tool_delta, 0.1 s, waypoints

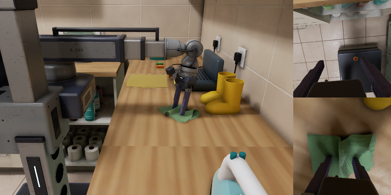R 125 383 794, -18 98 -8, 41 0 -91, 44. L -673 387 1251, 0 100 0, 100 0 -1, 80. Camera 1260, 0 39 92, 100 0 0

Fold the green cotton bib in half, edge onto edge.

R500501499500500500500 L500500500
